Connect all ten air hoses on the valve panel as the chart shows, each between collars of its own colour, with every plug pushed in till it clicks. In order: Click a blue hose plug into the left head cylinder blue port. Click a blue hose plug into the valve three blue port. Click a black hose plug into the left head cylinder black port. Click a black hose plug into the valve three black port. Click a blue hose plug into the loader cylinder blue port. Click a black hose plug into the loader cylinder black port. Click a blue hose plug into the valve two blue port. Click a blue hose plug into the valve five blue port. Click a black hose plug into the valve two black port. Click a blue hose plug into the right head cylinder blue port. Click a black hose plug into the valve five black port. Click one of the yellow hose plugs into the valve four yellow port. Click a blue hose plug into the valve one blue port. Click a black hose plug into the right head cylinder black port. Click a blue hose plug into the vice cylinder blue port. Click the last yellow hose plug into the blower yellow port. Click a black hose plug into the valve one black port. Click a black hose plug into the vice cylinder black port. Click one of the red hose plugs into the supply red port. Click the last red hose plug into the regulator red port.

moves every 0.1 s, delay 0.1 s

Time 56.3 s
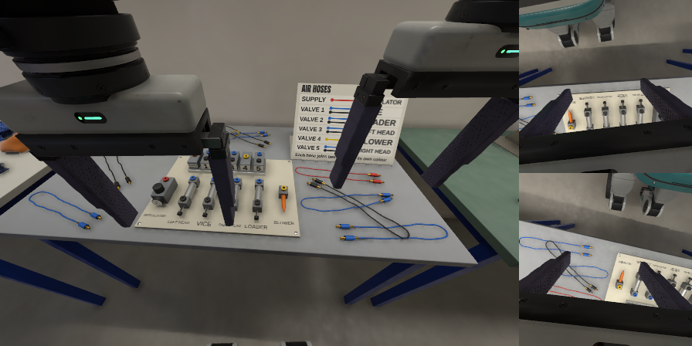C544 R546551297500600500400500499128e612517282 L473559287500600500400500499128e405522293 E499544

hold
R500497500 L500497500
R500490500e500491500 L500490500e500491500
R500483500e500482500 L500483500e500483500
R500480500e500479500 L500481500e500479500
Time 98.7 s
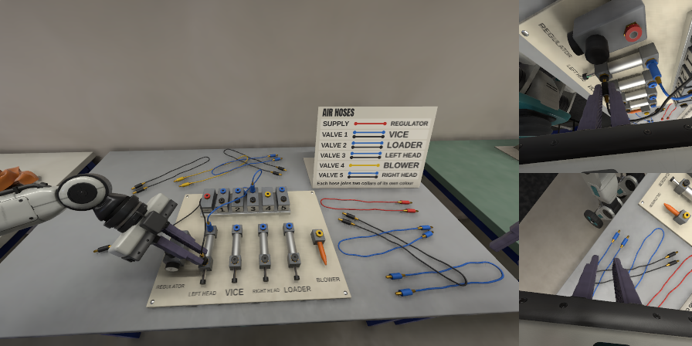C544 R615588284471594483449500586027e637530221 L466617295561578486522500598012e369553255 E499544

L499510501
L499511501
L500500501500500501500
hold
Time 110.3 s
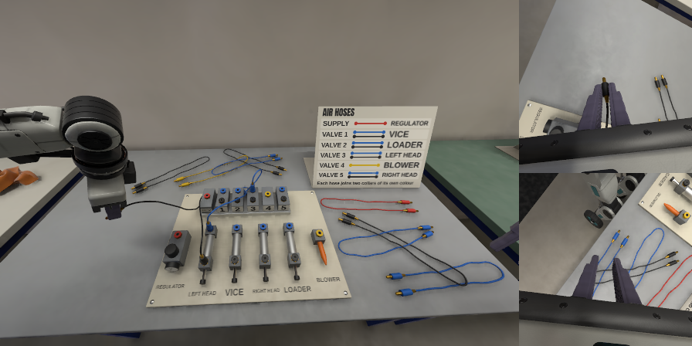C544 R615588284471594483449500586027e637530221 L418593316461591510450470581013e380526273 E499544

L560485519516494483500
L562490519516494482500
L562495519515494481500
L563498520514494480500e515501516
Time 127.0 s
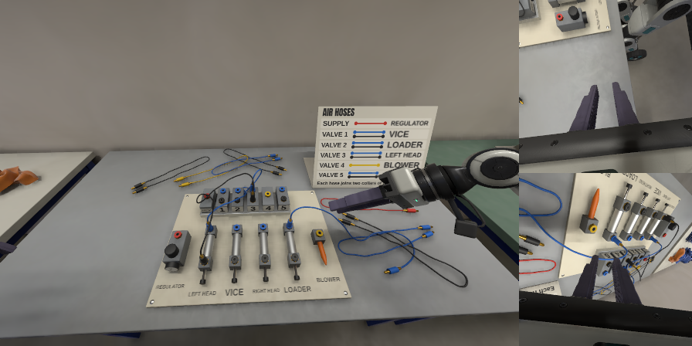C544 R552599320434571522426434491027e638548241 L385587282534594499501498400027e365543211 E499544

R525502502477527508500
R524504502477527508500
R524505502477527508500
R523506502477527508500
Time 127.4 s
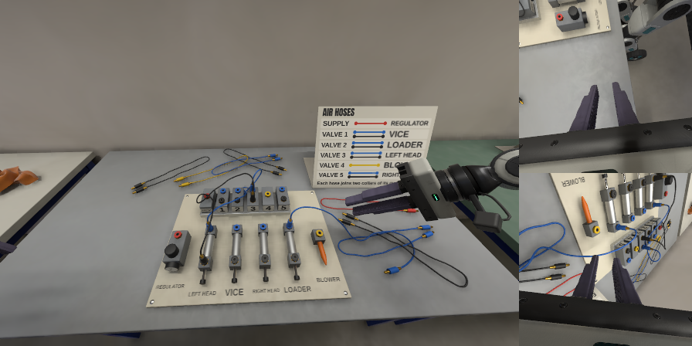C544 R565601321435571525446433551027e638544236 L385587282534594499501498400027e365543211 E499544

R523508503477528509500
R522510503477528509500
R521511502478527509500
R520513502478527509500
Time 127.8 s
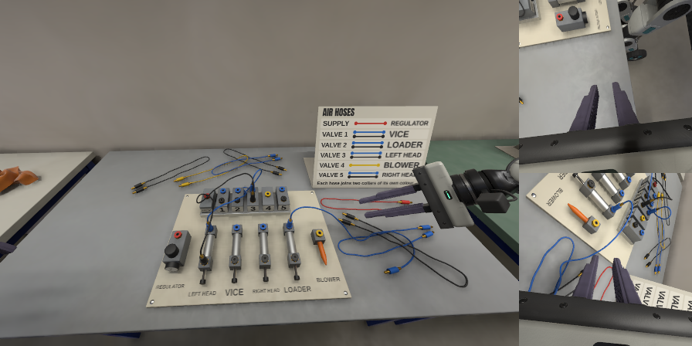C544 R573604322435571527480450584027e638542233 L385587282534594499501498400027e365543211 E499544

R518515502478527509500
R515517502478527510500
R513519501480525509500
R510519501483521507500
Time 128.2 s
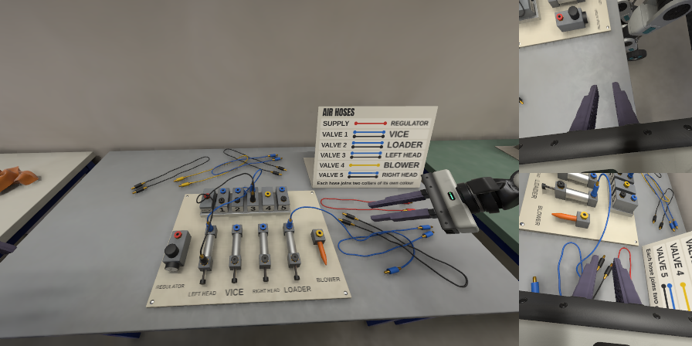C544 R581611323436571529524482595027e639542232 L385587282534594499501498400027e365543211 E499544

R506517500488516505500
R503513500493509503500
R501509500497504502500
hold
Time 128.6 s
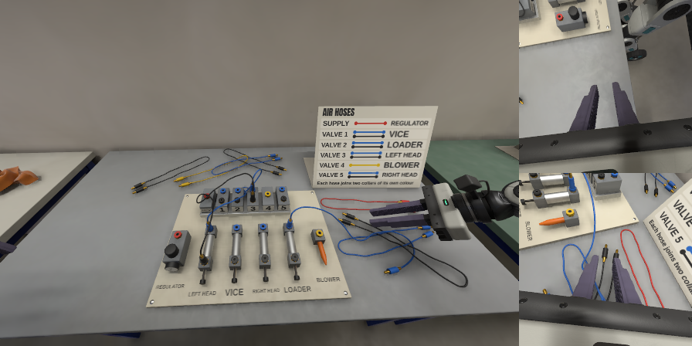C544 R583618323437572530543500590027e638543233 L385587282534594499501498400027e365543211 E499544

hold
hold
hold
R495504502
R489508504
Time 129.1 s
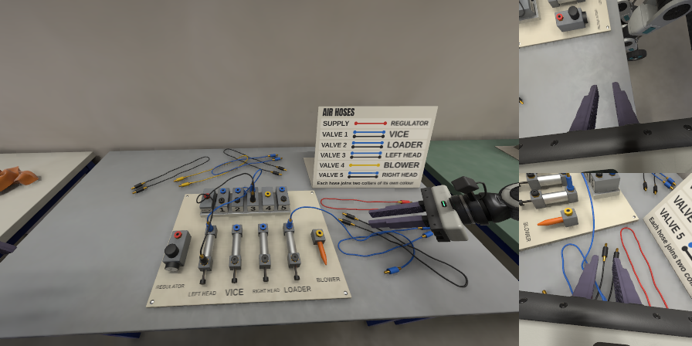C544 R583619323437571531544499590027e638543234 L385587282534594499501498400027e365543211 E499544

R483513506
R480517507500499500500
R481517507
R484516506
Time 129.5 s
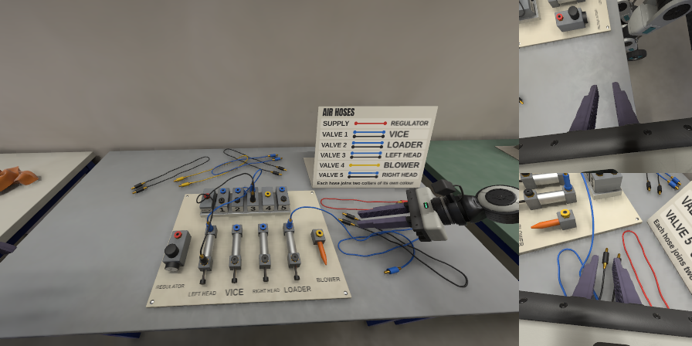C544 R575625326437571530543500590027e638550239 L385587282534594499501498400027e365543211 E499544

R490514504
R496512502
R498509501e499501505
R499506500
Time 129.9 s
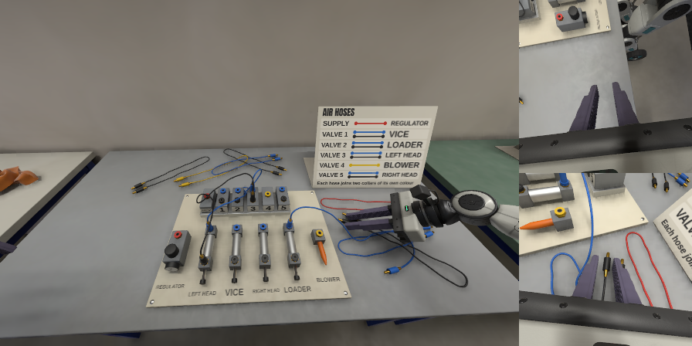C544 R572631327437571530543500590027e637553242 L385587282534594499501498400027e365543211 E499544

R500503500
hold
hold
R500502500499500500473
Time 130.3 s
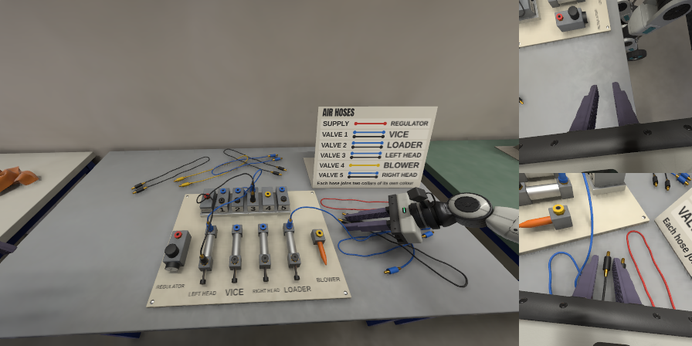C544 R571632328437571531543499590027e637553242 L385587282534594499501498400027e365543211 E499544

hold
R500502500500500500500
hold
hold
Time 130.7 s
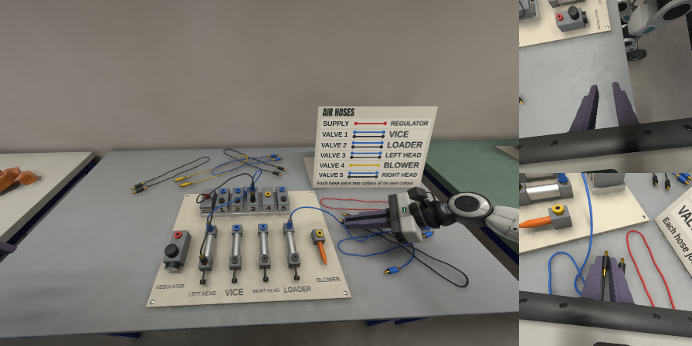C544 R571632328436571530543500590013e637553242 L385587282534594499501498400027e365543211 E499544

hold
R500495499
R500487499500499499500
R499475500503496498500
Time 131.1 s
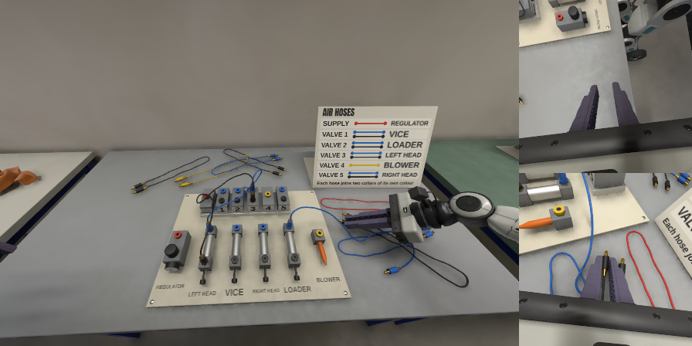C544 R571629327437571530543500590013e637552241 L385587282534594499501498400027e365543210 E499544

R499468499506492497500
R497463498510485495500
R495460498515478493500
R493460496518474491500
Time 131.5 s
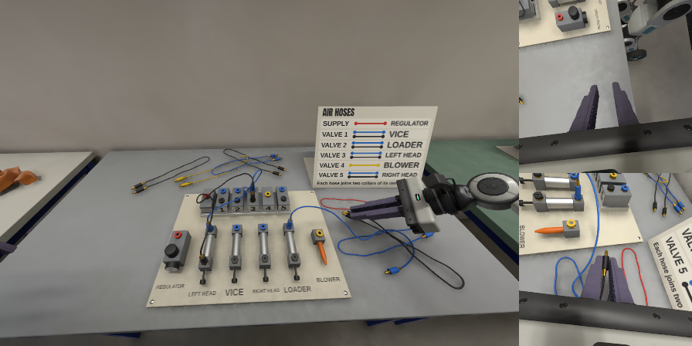C544 R570613327436572527521482596013e638548239 L385587282534594499501498400027e365543211 E499544

R491461495520472491500
R489462494521471491500
R487464492521471491500
R486466491521470492500
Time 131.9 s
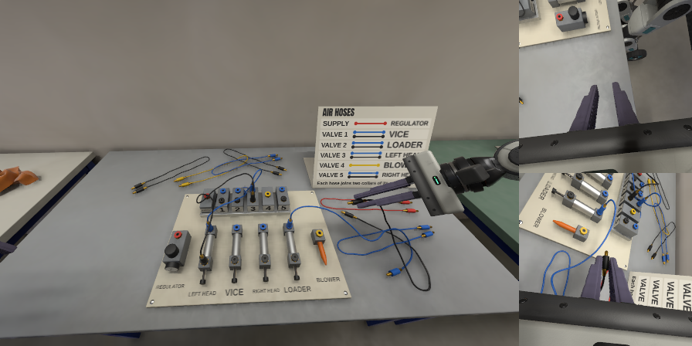C544 R566596324436574523475452584013e638546239 L385587282534594499501498400027e365543211 E499544

R484469490521470492500
R481473488521470493500
R478476487521470493500
R476481485520470494500
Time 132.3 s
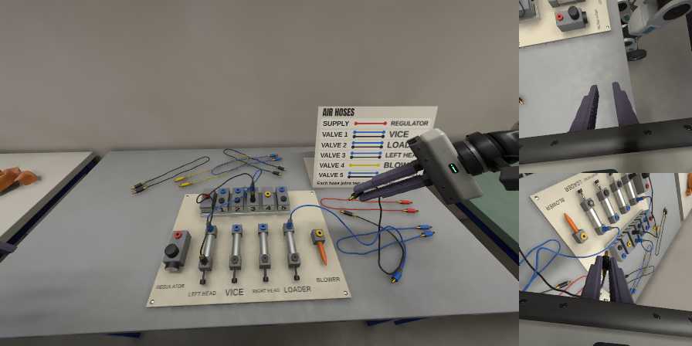C544 R557583318436575517437436544013e637546243 L385587282534594499501498400027e365543211 E499544

R475486484520470494500
R474492483521470495500
R473498483521470496500
R473504483521470496500e497503511
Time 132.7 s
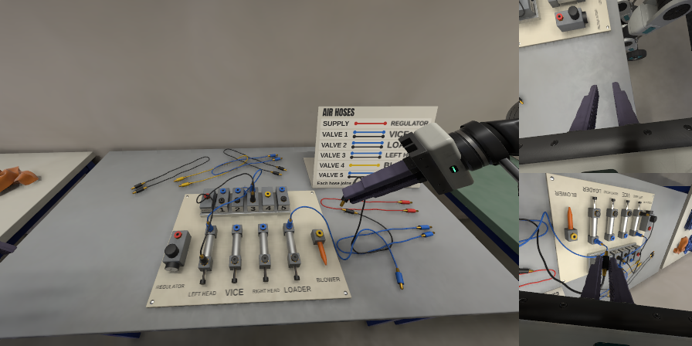C544 R546580311436576512423437489013e636549248 L385587282534594499501498400027e365543211 E499544

R474508483520470496500
R475512484521470497500
R477517485521469497500
R479521486521469498500
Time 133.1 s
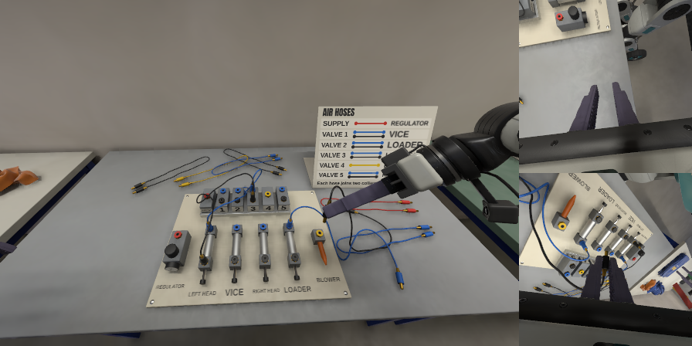C544 R534585304436577506438454436013e634552254 L385587282534594499501498400027e365543211 E499544

R481524487520470498500
R483527489521470499500
R486529490521470499500
R489530492519473499500
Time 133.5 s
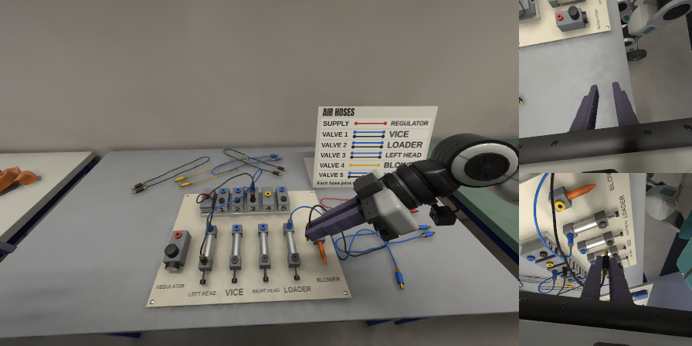C544 R527597299436577500476481405013e631559258 L385587282534594499501498400027e365543211 E499544

R492531495516476500500
R496530497511483500500
R498528498507491500500
R499521499504496499500
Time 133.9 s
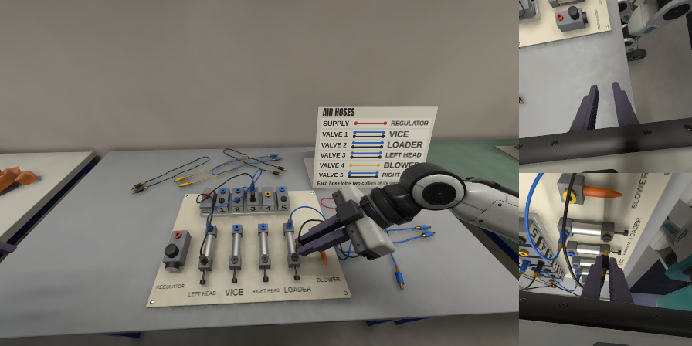C544 R524610297437577497503499400013e629564258 L385587282534594499501498400027e365543211 E499544

R500513500
R501506500500500500500
hold
hold
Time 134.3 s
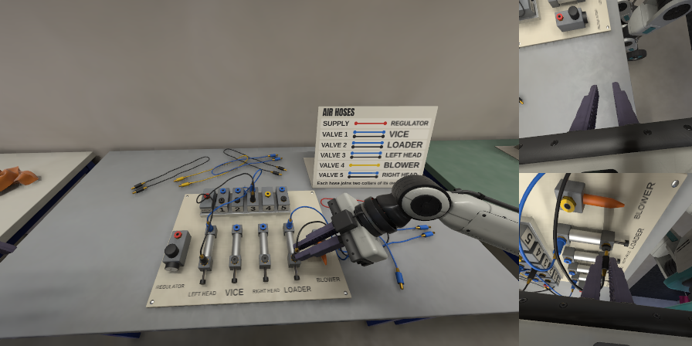C544 R524614297437578497504500400013e629566257 L385587282534594499501498400027e365543211 E499544

hold
R500500501
R499501501
R499503501
R500505501
R500506500
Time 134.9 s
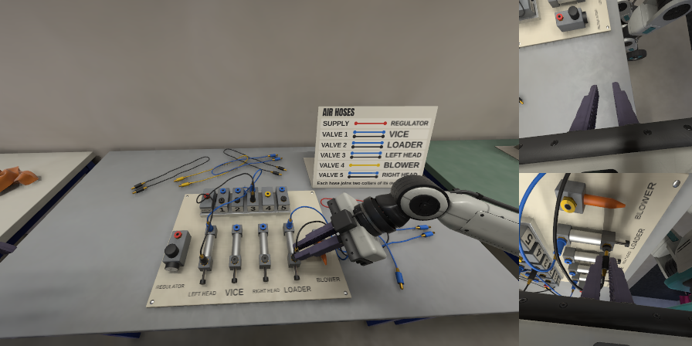C544 R524615297437578497504500400013e629566258 L385587282534594499501498400027e365543211 E499544

R500506500
R500506500
R500506500
R500507500
